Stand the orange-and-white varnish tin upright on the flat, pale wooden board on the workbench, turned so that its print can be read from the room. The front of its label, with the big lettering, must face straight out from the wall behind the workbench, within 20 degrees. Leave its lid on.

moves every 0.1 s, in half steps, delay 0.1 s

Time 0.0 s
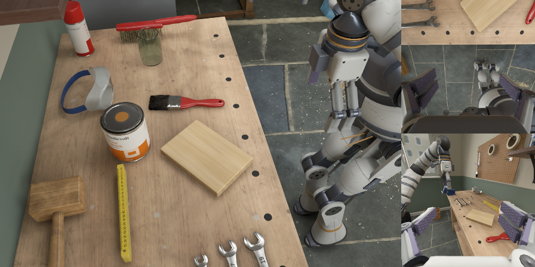C550 R544617456473507404404498527120e593642562 L554624367500600500486500599120e603599334

hold
L482504504500502504500
L457510509501504508500
L429516516502508516500
L408520520503510526500
L396524523504512534500
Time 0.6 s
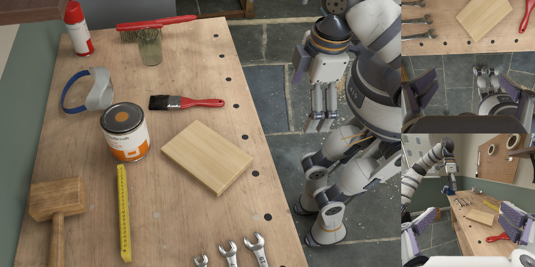C550 R544617456473507404404498527120e593642562 L543627370492600501491498600120e599599336

L392524522504514536500e468518501
L390524524502516538500e466522502
L390524524504514538500
L390524524504514538500
L388520524504514538500
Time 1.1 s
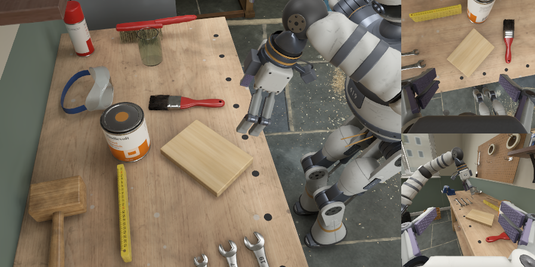C550 R544617456473507404404498527120e593642562 L514634376463593507505495600120e590603338

L390522524504514538500
L390522524504514538500e462534504
L390522522504516538500e458538506
L390522524504516538500e459538510
L392522524504514538500e457540515
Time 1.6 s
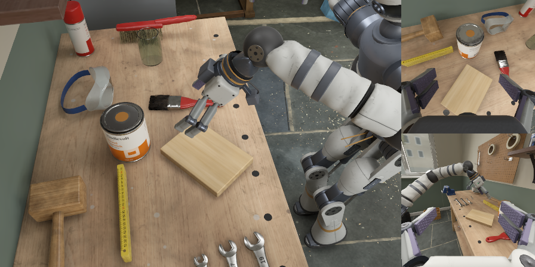C550 R544617456473507404404498527120e593642562 L485640382438577516521496598120e580610341

L396520523504514538500e456546517
L408518520503510532500
L425514514503508524500
L451508509502504516500
L478504504
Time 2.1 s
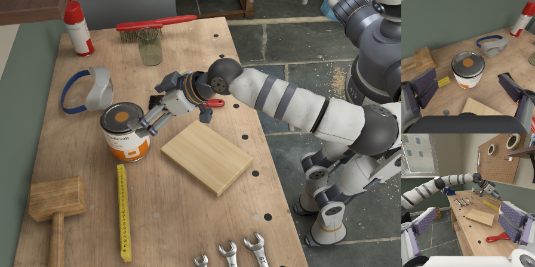C550 R544617456473507404404498527120e593642562 L461645387424560525531500595120e568620348

hold
L500498500
L500498500500500502500
L485512506
L461530514
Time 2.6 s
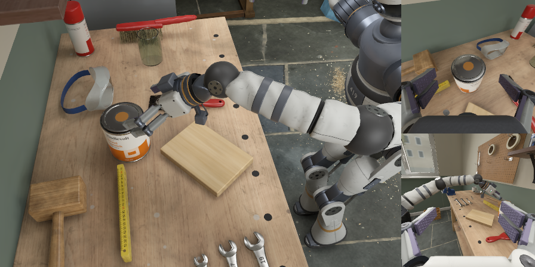C550 R544617456473507404404498527120e593642562 L460645388422557525531500595120e567622349

L446554522
L442568522
L448568518
L457554513500500502465
L473538509
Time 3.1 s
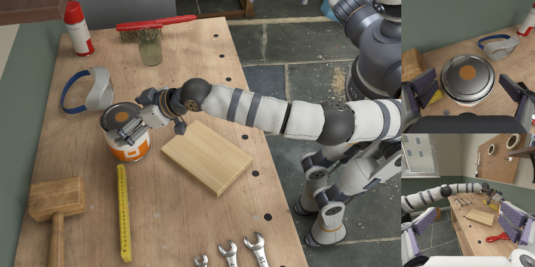C550 R544617456473507404404498527120e593642562 L447660393423558526532500595120e558632362

L484522504
L492510501500498500500
hold
hold
hold
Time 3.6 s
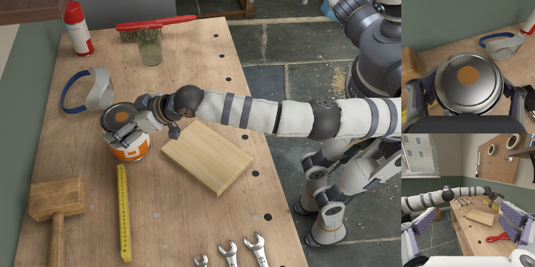C550 R544617456473507404404498527120e593642562 L444664393422557526531500595105e555637369

hold
L502486500
L506472499
L518452496
L529442493
L539450492e524466443
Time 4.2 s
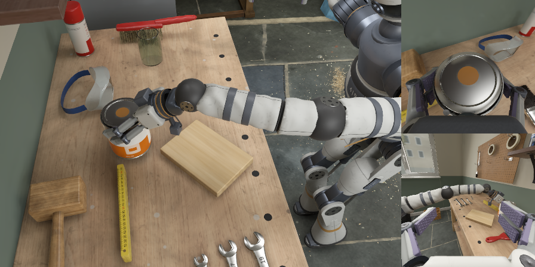C550 R544617456473507404404498526120e593642562 L446658393422558525531500595105e556634367

L541464492e526472441
L528480495e516482464
L512490499
hold
hold
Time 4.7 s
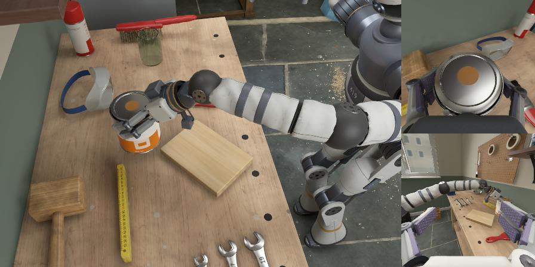C550 R544617456473507404404498527120e593642562 L452653392422558525531500595105e561628357

L516494496500494502500
L529494493500486500500
L537496492500476498500
L537496492500468498500
L535496492500462500500
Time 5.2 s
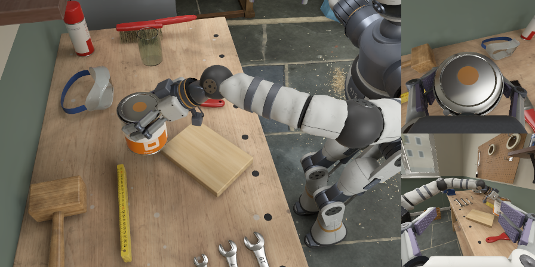C550 R544617456473507404404498526120e593642562 L457653390419557515518500598105e565622353

L537496492500460500500
L537496492500460498500e510472517
L535496490500460498500e503478524
L533496490500462500500
L535490490500460502500
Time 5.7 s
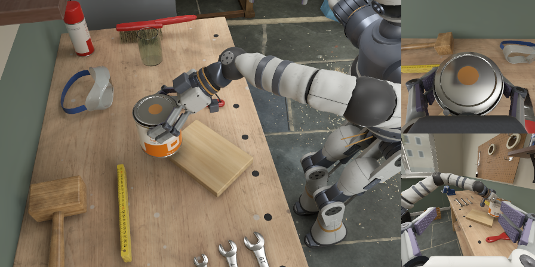C550 R544617456473507404404498526120e593642562 L466653388420557485481500598105e568612357

L537498492500460498500
L535496492500460500500
L535496490500460500500
L537494492500460500500
L537494492500460500500
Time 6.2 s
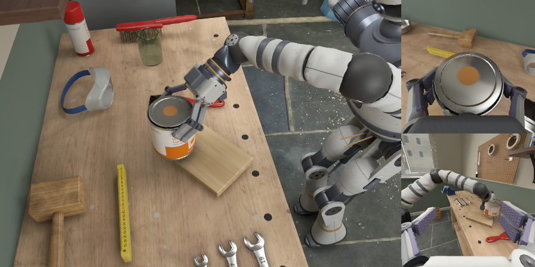C550 R544617456473507404404498527120e593642562 L476653385430557457448500585105e568607367

L537494492500460500500e488504539
L537496492500458500500
L537498492500458500500
L538496494498460500500
L540498494498460498500
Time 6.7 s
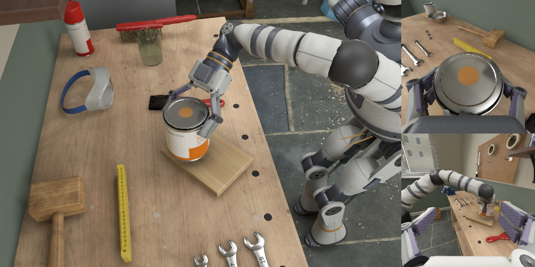C550 R544617456473507404404498527120e593642562 L485653383451558435420499560105e565608377

L539500492500460498500
L538504494500460500500
L534508494500462500500
L530514497498468500500
L518518498498480500500
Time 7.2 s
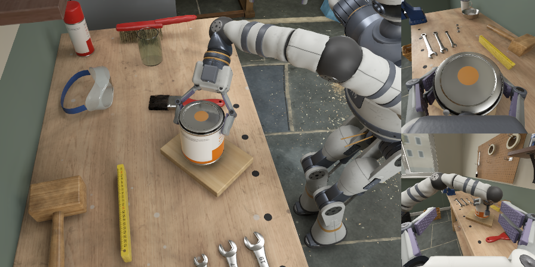C550 R544617456473507404404498527120e593642562 L494655381477558422404500528105e563612387

L510518499500490500500
L504510502
hold
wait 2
L500504500500500500515
hold
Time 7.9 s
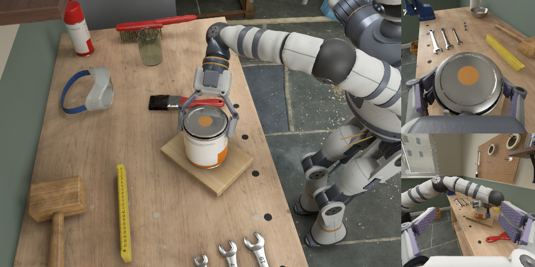C550 R544617456473507404404498527120e593642562 L496658381482557420402500522105e561615389

hold
hold
hold
L500500500
hold
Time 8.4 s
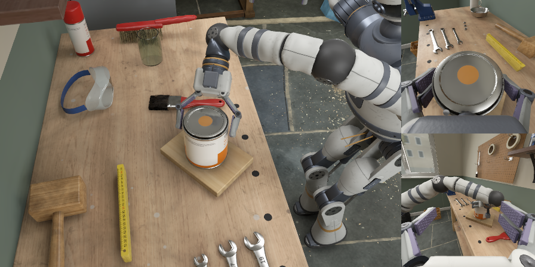C550 R544618456473507404404498527120e593642562 L496659381482557420402500522120e561616389

hold
L503492508500504500500
L506476519500512500500
L512456533500522500500
L519440544500532500500
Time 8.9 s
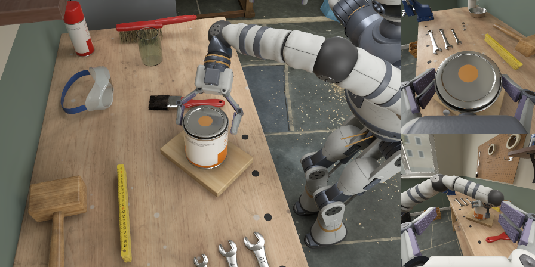C550 R544618456473507404404498527120e593642562 L496657383479557421403500526120e562613389

L527434547500536500500
L535432545502536500500
L536440536502532500500
L533450529500526498500
L524466518500516498500
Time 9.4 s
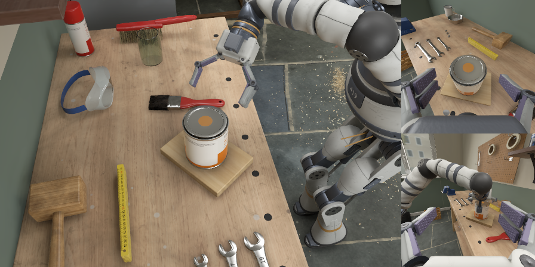C550 R544617456474507404404498526120e593642562 L504640394455557431416499554120e574597384

hold
L502496500500502500500
hold
hold
hold
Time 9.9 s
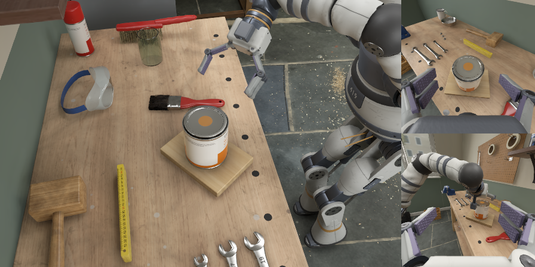C550 R544617456473507404404498527120e593642562 L507636397450557435421500561120e578593382

hold
hold
hold
hold
hold
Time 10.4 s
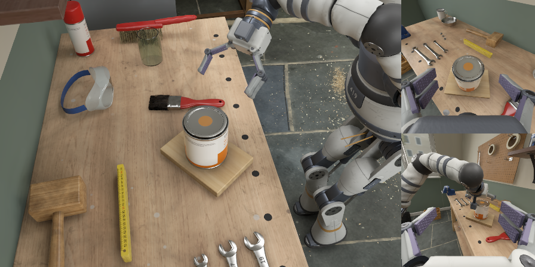C550 R544617456473507404404498527120e593642562 L507636397450557435421500561120e578593382

hold
hold
hold
hold
hold
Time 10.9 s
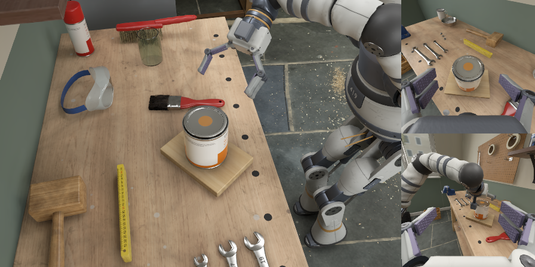C550 R544617456473507404404498527120e593642562 L507636397450557435421500561120e578593382

done
